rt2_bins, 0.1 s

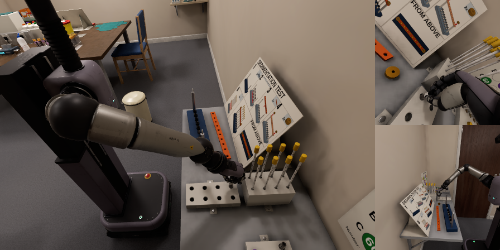R 569 -288 873, 0 0 -100, 100 0 0, 9, tips 13 28 104, 20 50 106, 5 49 105, -8 34 52. Base. Camera 470 -620 1437, -6 74 -67, 100 -1 -9

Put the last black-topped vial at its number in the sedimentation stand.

0 127 133 139 128 128 128 255 128 128 128 128 128 128 128 128 128 128 128 128 128 128 128
